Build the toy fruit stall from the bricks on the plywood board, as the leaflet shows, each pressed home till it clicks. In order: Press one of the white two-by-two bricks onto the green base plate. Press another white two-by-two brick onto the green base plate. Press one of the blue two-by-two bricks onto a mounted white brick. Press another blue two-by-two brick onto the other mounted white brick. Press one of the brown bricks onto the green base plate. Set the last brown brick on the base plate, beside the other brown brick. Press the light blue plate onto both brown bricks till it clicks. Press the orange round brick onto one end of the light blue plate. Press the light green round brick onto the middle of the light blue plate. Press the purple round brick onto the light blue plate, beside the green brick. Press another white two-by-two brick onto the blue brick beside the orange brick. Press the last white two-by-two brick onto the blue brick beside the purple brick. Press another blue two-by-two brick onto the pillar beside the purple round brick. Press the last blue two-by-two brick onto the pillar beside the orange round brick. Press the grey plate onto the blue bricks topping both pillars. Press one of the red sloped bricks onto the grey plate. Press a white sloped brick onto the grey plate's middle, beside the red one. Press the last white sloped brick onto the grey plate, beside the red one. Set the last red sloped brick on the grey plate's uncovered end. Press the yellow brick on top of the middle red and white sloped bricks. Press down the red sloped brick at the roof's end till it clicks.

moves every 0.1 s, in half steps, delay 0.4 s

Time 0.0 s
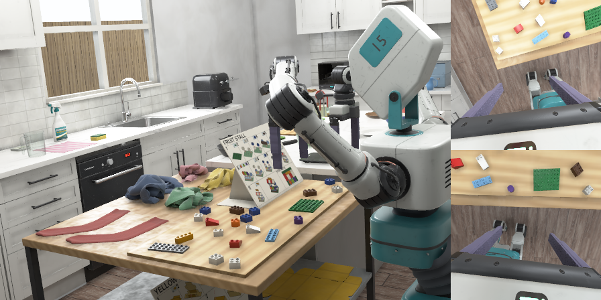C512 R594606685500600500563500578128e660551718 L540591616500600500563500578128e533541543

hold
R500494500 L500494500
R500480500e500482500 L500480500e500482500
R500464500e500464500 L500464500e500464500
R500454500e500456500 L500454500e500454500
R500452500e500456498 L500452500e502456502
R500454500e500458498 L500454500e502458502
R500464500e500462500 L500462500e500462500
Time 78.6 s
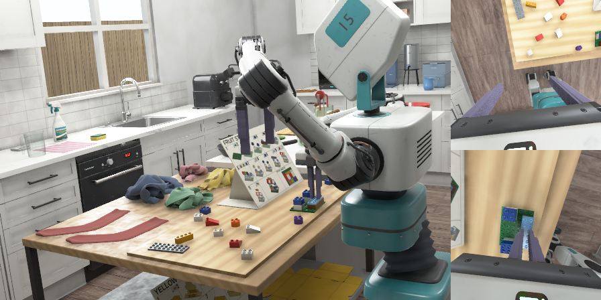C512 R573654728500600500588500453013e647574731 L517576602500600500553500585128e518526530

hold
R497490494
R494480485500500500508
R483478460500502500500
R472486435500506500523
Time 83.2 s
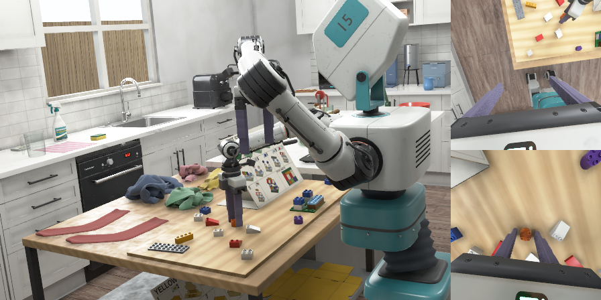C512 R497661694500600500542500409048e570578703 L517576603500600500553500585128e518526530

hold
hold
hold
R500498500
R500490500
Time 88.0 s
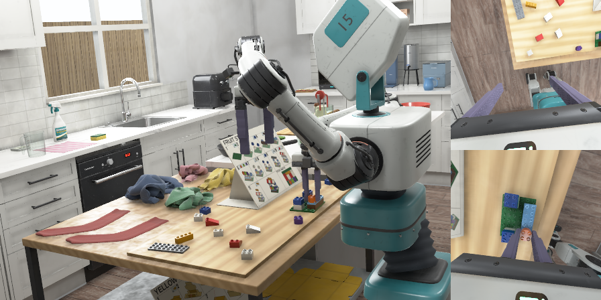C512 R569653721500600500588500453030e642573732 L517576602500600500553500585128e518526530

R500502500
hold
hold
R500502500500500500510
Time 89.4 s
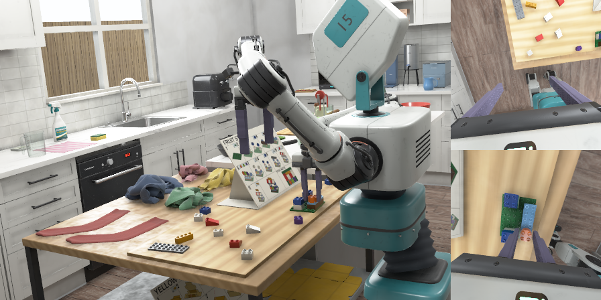C512 R569653721500600500588500453038e642573732 L517576603500600500553500585128e518526530

R542488572
R552492585500498500505
R555494590500496500500
R555496590
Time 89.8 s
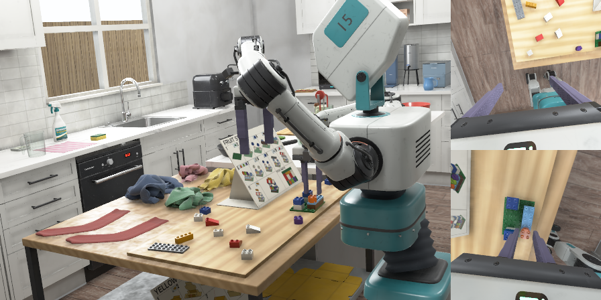C512 R571646724500600500589500454038e647573731 L517576603500600500553500585128e518526530

R554498588502496498500
R556502588502496498504
R556506588502496500500
R556510588502496500500
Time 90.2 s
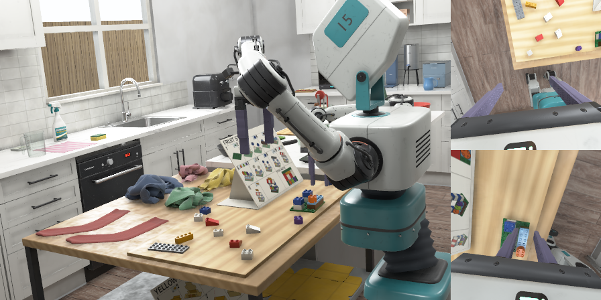C512 R582644743499600499590500456043e657577729 L517576603500600500553500585128e518526530

R556514588502496500500
R556518586502496500500
R556520586502496500500e490494503
R556524584502496500500e481492506
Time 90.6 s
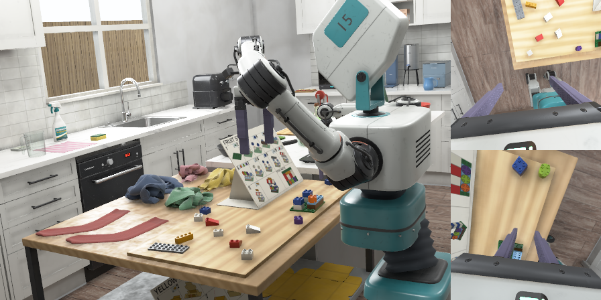C512 R594645762500600499591500459047e661579727 L517576603500600500553500585128e518526530

R556526582502496500500e473494509
R546526569
R531524547502498500500
R517518526
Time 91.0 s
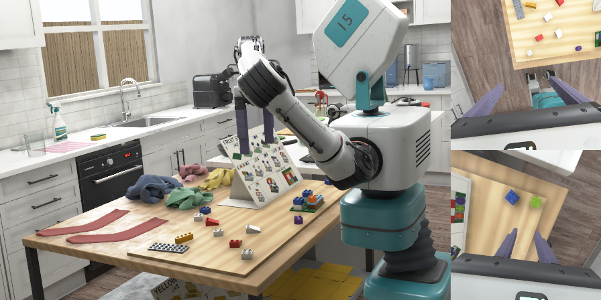C512 R607649781499600499592500462047e659578728 L517576603500600500553500585128e518525529

R505508511
hold
hold
hold
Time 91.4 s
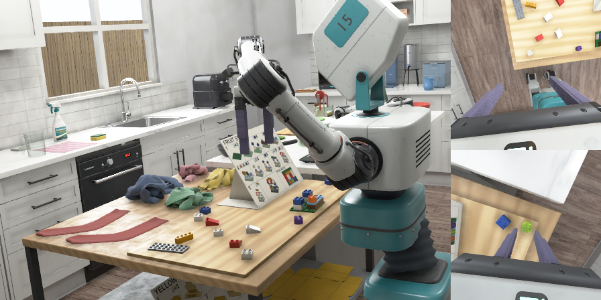C512 R616654794499600499593500463047e654578730 L517576603500600500553500585128e518526530

hold
R500512500502498498500
R500522502
R500526502
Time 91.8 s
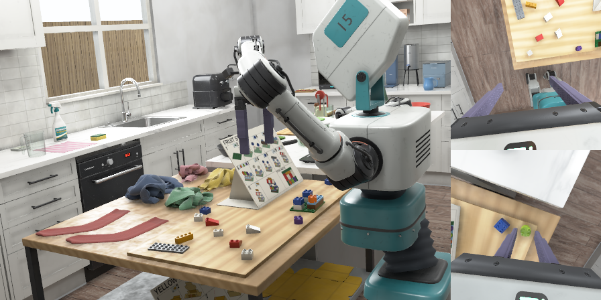C512 R616655794500600500593500464047e654578730 L517576603500600500553500585128e518526530

R498522500
R500516500
R500508500
R500504500
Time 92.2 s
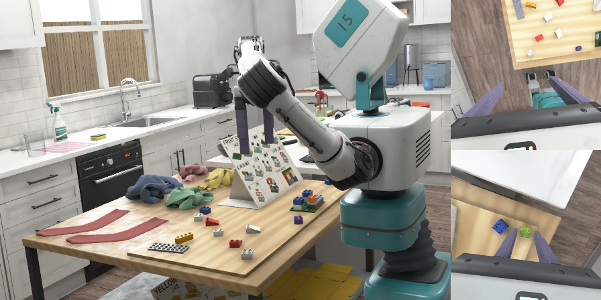C512 R617659795501600500593500464047e653579730 L517576603500600500553500585128e518526530

hold
hold
R498500500500498500473
hold
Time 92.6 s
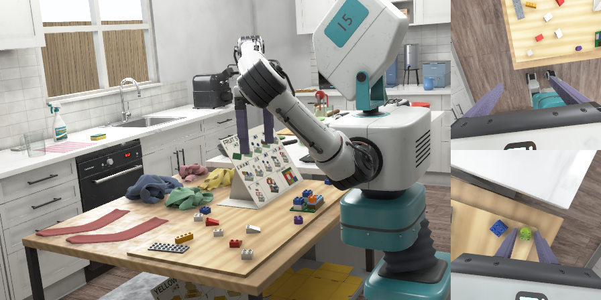C512 R617661795501600501593500464047e653579730 L517576603500600500553500585128e518526530

R500500500
hold
hold
hold
R500498500
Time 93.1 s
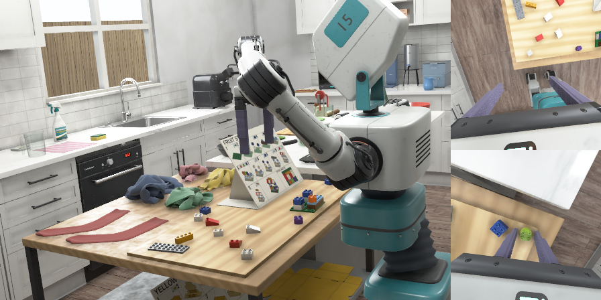C512 R616661795501600501594500465031e653579730 L517576603500600500553500585128e518526530

R500492500
R500484500
R500478500
R500476500
R500484500
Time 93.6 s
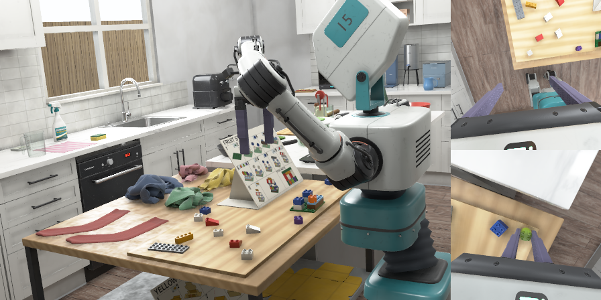C512 R616660795500600501594500465030e653579730 L517576603500600500553500585128e518526530

R502496500
hold
hold
R488486483500502500500
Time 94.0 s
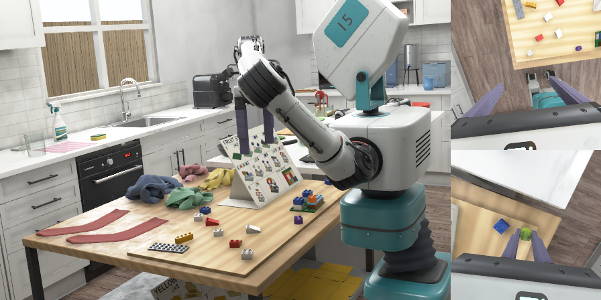C512 R616656795500600501594500465030e654578730 L517576603500600500553500585128e518526530

R476474463
R466468448500504500500
R461472440
R461480442498502500500
R463488444498502500500
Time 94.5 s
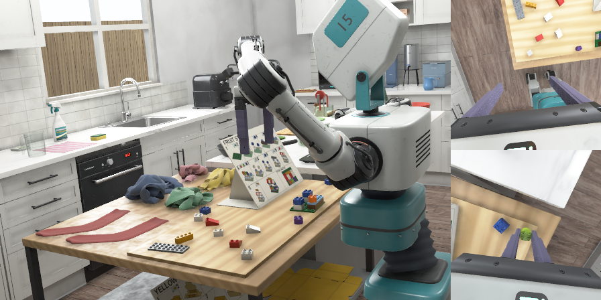C512 R615654792500600501593500464030e657578729 L517576603500600500553500585128e518526530

R456490433498504500500
R449490419498504500500
R444490414498504500500
R444492414498504502500
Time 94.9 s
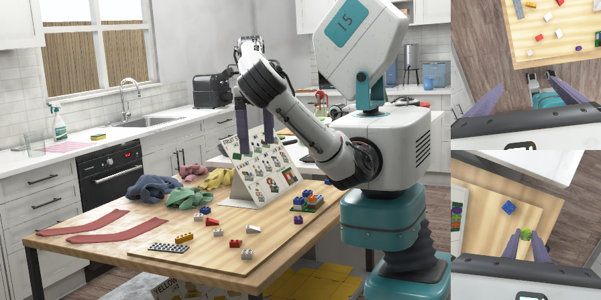C512 R607649780501600501593500462030e661579727 L517576603500600500553500585128e518526530

R444492414498504502500
R444494414498504500500e477486507
R442494414498504500500e469478510
R442496414498504500500e465482512
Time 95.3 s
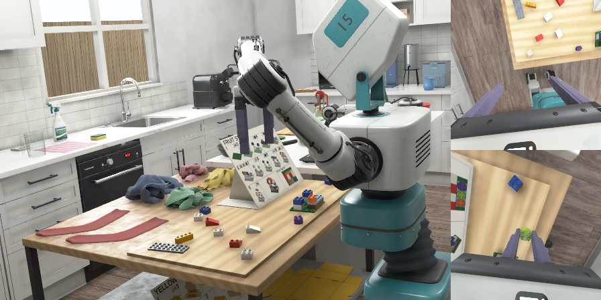C512 R594646760500600501591500459030e662579727 L517576603500600500553500585128e518526530

R444498416498504500500e461488512
R449502421498504500500e455484511
R463510442
R478518464
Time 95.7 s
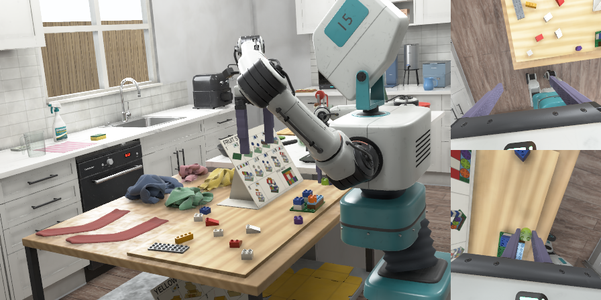C512 R582645742500600501590500456030e656575729 L517576603500600500553500585128e518526530

R490528485
R496532496
R500526500
R500514502
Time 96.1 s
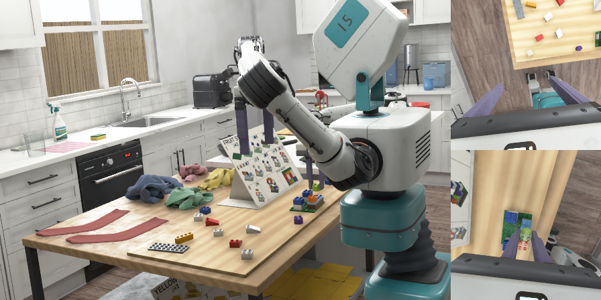C512 R574647729501600501589500454030e648573731 L517576602500600500553500585128e518526530

hold
hold
hold
hold
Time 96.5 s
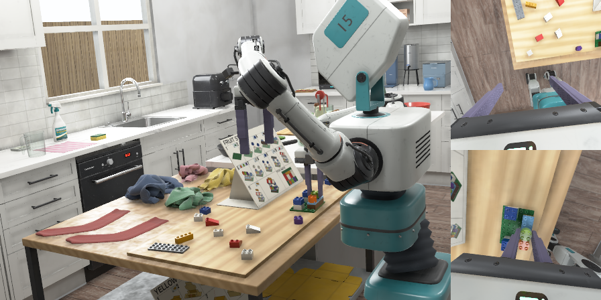C512 R573652728500600500589500455030e647574731 L517576603500600500553500585128e518526530

hold
R500504502
R500506500
R500508500
R500512500
R500516502
R500520502
R500520500
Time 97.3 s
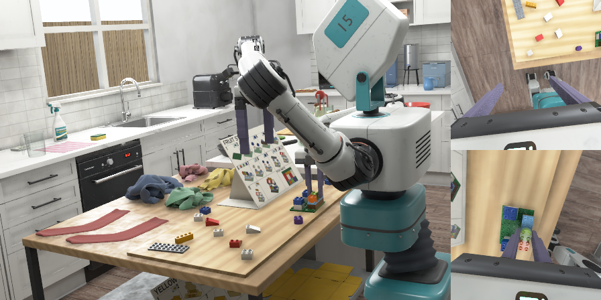C512 R573652728500600500589500454030e647574731 L517576602500600500553500585128e518526530

R500522502
R500514500
R500506500
R500504500
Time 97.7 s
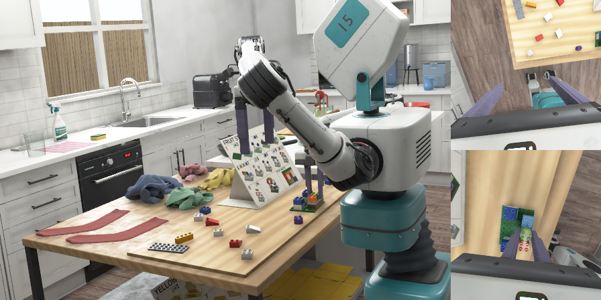C512 R573653728500600500589500454030e647575731 L517576602500600500553500585128e518526530

hold
hold
R500504500500500500510
R500504500500500500507
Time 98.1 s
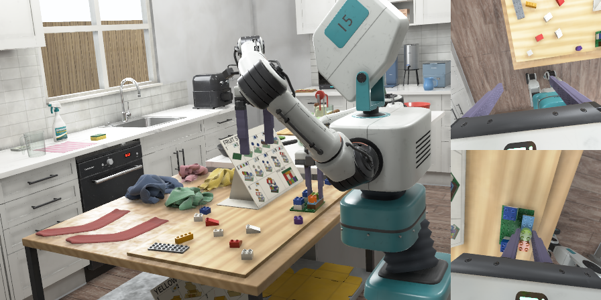C512 R573653728500600500589500454030e647575731 L517576602500600500553500585128e518526530

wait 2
R500500500
hold
R500488500
R500468500
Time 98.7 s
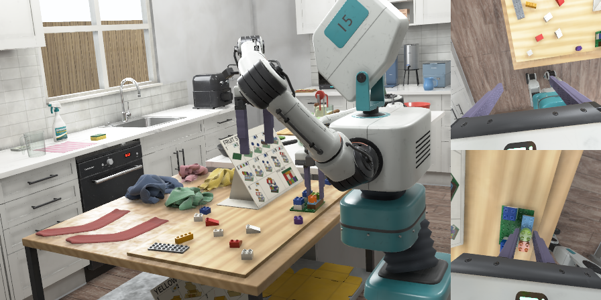C512 R573654728500600500589500454037e647575731 L517576603500600500553500585128e518526530

R495460493500498500503
R490468479500492500500
R479480458500484500505
R464488436500476500500e454478505
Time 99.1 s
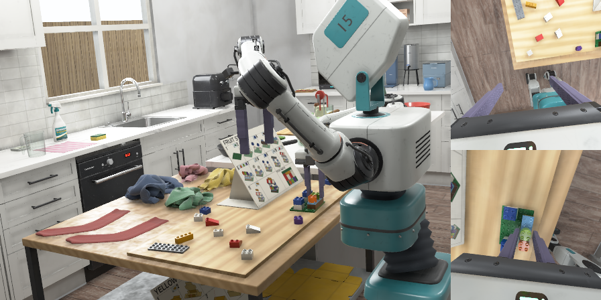C512 R573650728500600500589500454037e648574731 L517576603500600500553500585128e518526530

R459496422500472500503e440476505
R459502424500472500500e438482503
R462510428498472500500e438488501
R460516428498472500500
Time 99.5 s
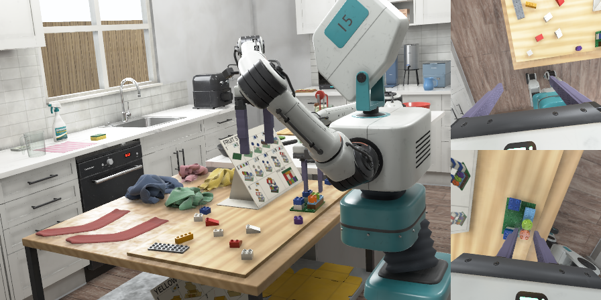C512 R568645719500600501594500465042e642571732 L517576603500600500553500585128e518526530

R459524426498472500500
R457532424500470500500
R462532436500472502503
R475528457498480502500
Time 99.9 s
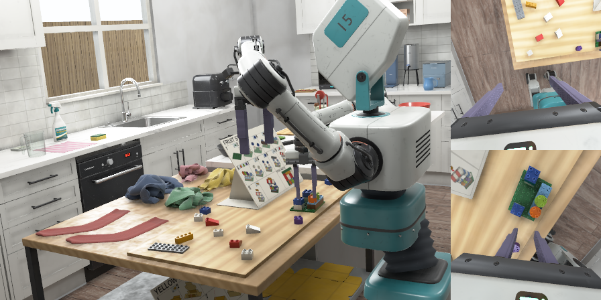C512 R560647703500600501599500485045e628568732 L517576603500600500553500585128e518526530

R485520478498490502500
R495510491
hold
hold
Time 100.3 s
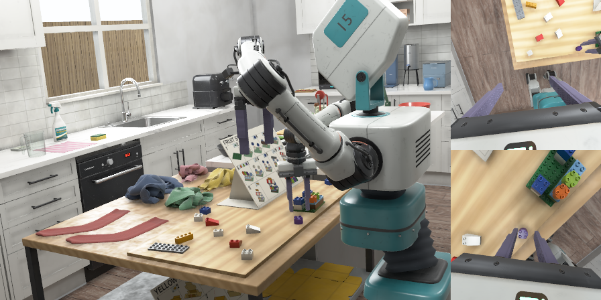C512 R552654690500600501600500505045e613569730 L517576603500600500553500585128e518526530

R500500502
hold
hold
hold
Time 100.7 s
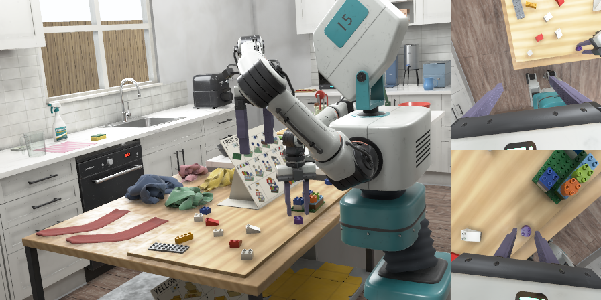C512 R551655688500600500600500506048e611570730 L517576603500600500553500585128e518526530

R500510502500500498500
R502522502e494504499
R502526500e494504499
R500522500
R500516500
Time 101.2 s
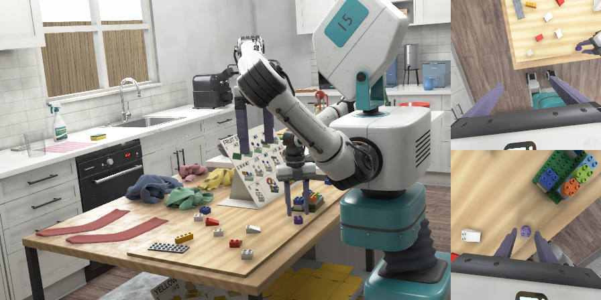C512 R551655689500600500600500506048e611570730 L517576603500600500553500585128e518526530

R500510502
hold
hold
R500500500500502500471
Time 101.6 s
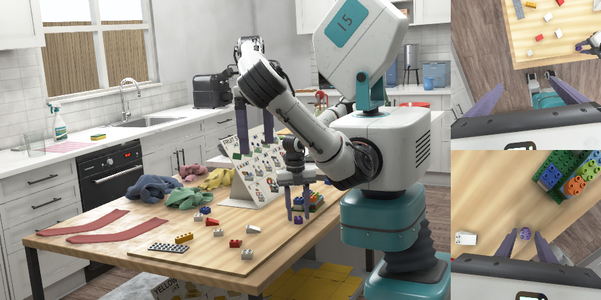C512 R552660689501600500600499506048e610571730 L517576603500600500553500585128e518526530

hold
hold
hold
hold
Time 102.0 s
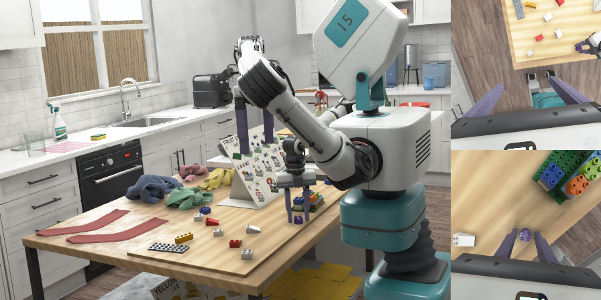C512 R552661689500600500600500506048e610572730 L517576603500600500553500585128e518526530

hold
R500498498
R500490498
R500482500
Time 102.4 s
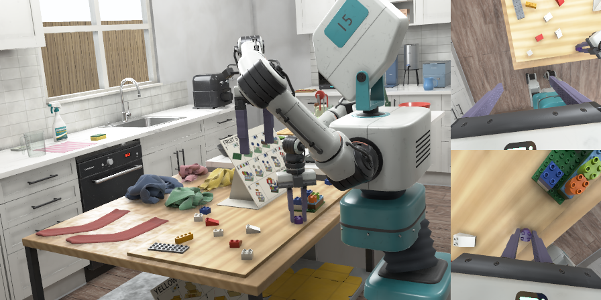C512 R552661689500600500600499505030e610572730 L517576603500600500553500585128e518526530

R500478502
R500478500
R500486500
hold
hold
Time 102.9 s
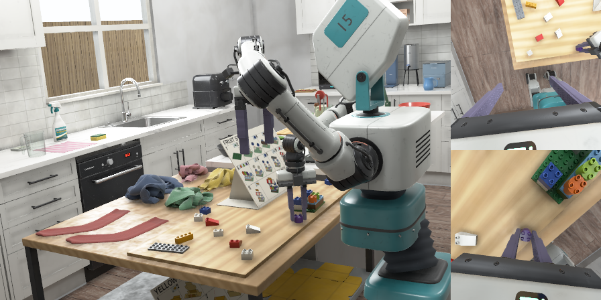C512 R552658689500600500600500505030e611570730 L517576603500600500553500585128e518526530

hold
R510484519500506500500
R523468542500516500500
R535458562498524500500
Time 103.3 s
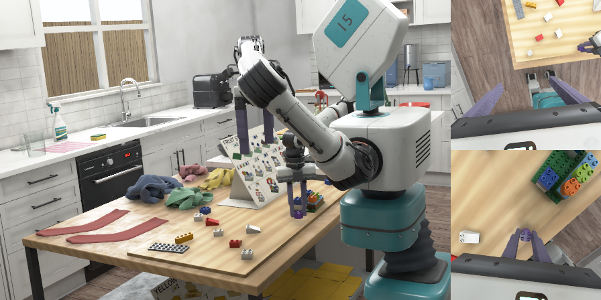C512 R552656689500600500600500505030e611570730 L517576603500600500553500585128e518526530

R543458578500528500500
R546462587500530500500e587498504
R549470591502530498500e583502501
R551482591502530498500e576512497
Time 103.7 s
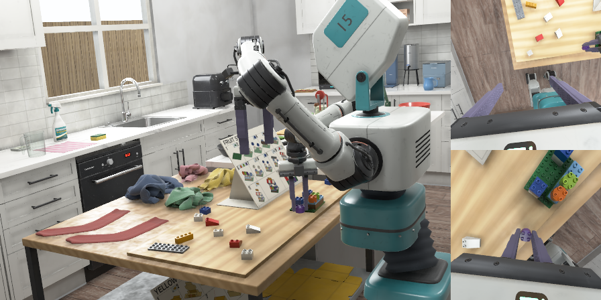C512 R556650697500600500600500495030e621569732 L517576603500600500553500585128e518526530

R551494593502530498500e568516494
R551502593502530498500e564520493
R546506585502526500500e551520492
R533516561502520500500e534516494
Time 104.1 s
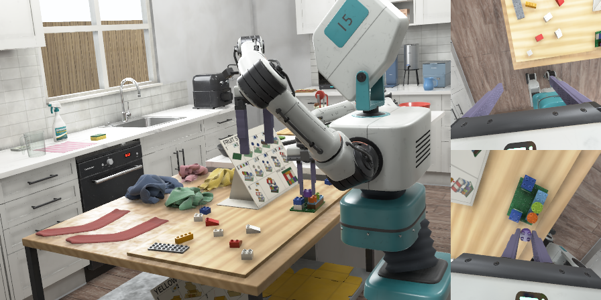C512 R566643716500600499596500472030e640570732 L517576603500600500553500585128e518526530

R520526534502512500500e516510496
R508534515
R501534506500502500500
R500526500
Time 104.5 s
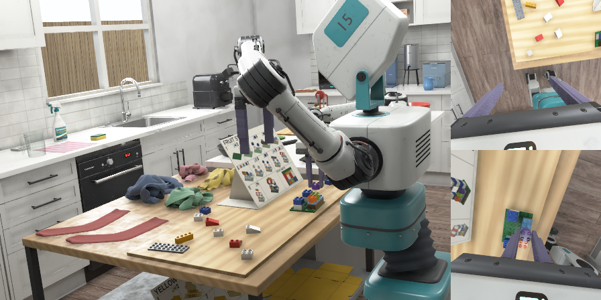C512 R576645734500600499589500454030e651574730 L517576603500600500553500585128e518526530

R500514500500500500500
hold
R500504500
hold
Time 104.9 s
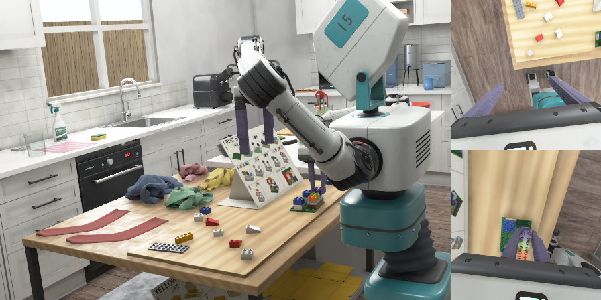C512 R577652736500600500588500452030e651575730 L517576603500600500553500585128e518526530

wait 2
R498504496
R495504493
R495504493
R497504494
R498508496
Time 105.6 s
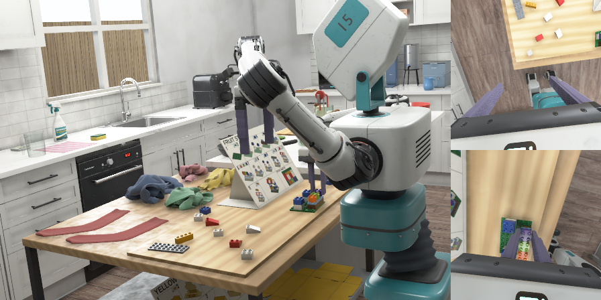C512 R577652736500600500588500452030e651575730 L517576603500600500553500585128e518526530

R500510498
R500514498
R500520498
R500520500
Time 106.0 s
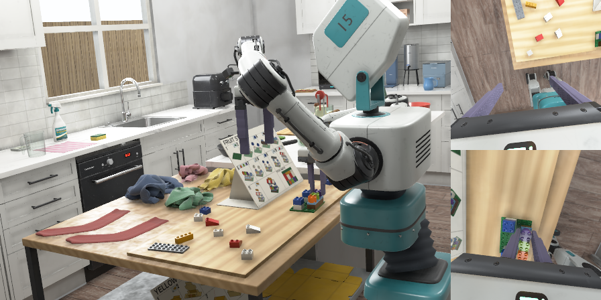C512 R577652735500600501588500452030e651575731 L517576603500600500553500585128e518526530

R500520500
R500512500
R500504500
R500502500
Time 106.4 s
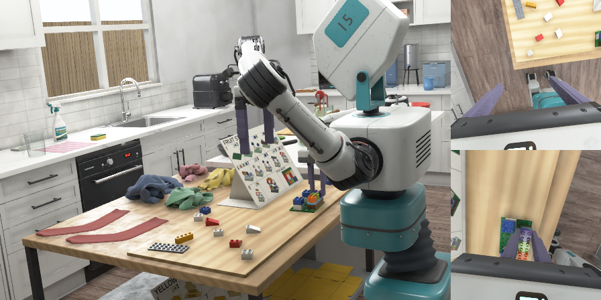C512 R577653735500600500588500452030e651576731 L517576602500600500553500585128e518526530

hold
hold
R500502500500500500510
R500502500500500500508
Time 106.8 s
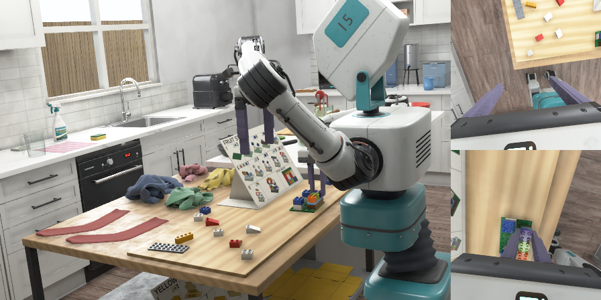C512 R577653735500600500588500452030e651576730 L517576603500600500553500585128e518526530

hold
hold
hold
hold
R500488500
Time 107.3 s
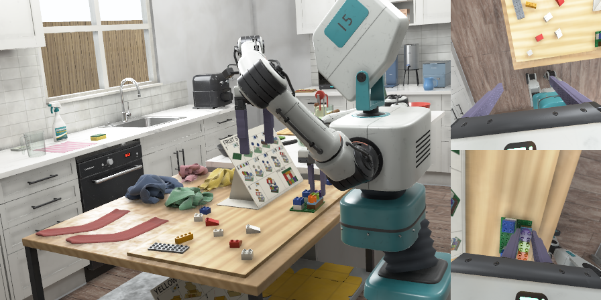C512 R577653735500600500588500452040e651576730 L517576603500600500553500585128e518526530

R500466500
R495460489
R485470472
R470482449500502500504
